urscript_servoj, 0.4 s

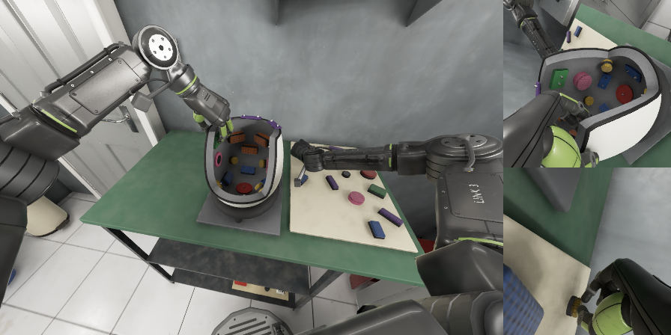R joints 96 54 -123 95 14 -52 39, 619 -401 36, 39 -72 -57, 88 48 0, 0, tips 17 39 120, 17 59 122, 6 43 72, -10 40 64, -21 39 58. L joints 99 14 -71 70 104 -84 -67, 534 -21 250, 42 1 -91, 46 86 22, 26, tips 10 -23 123, 26 -65 126, 3 -64 126, -10 -43 56, -22 -41 51. Torso joints 437. Base. Camera 105 -21 507, 71 -18 -68, -24 -97 0
servoj([1.6680, 0.9439, -2.1403, 1.6565, 0.2477, -0.8998, 0.6754]) # right
rq_move(255) # right
set_thumb([0.017, 0.039, 0.120]) # right
set_index([0.017, 0.059, 0.122]) # right
set_middle([0.006, 0.043, 0.072]) # right
set_ring([-0.010, 0.040, 0.064]) # right
set_little([-0.021, 0.039, 0.058]) # right
servoj([1.7264, 0.2461, -1.2447, 1.2275, 1.8151, -1.4705, -1.1747]) # left
rq_move(186) # left
set_thumb([0.010, -0.023, 0.123]) # left
set_index([0.026, -0.065, 0.126]) # left
set_middle([0.003, -0.064, 0.126]) # left
set_ring([-0.010, -0.043, 0.056]) # left
set_little([-0.022, -0.041, 0.051]) # left
set_torso([0.437])
set_base([0.000, 0.000, 0.0000])

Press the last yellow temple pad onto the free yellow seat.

servoj([1.7136, 0.9456, -2.1662, 1.6679, 0.2783, -0.8984, 0.6630]) # right
rq_move(192) # right
set_thumb([0.014, 0.020, 0.125]) # right
set_index([0.015, 0.074, 0.126]) # right
set_middle([0.006, 0.043, 0.074]) # right
set_ring([-0.010, 0.040, 0.066]) # right
set_little([-0.021, 0.039, 0.059]) # right
servoj([1.7247, 0.2418, -1.2492, 1.2314, 1.8140, -1.4712, -1.1765]) # left
rq_move(226) # left
set_thumb([0.020, -0.076, 0.093]) # left
set_index([0.020, -0.040, 0.116]) # left
set_middle([0.005, -0.039, 0.113]) # left
set_ring([-0.011, -0.042, 0.056]) # left
set_little([-0.021, -0.041, 0.052]) # left
set_base([0.000, 0.000, -0.0003])
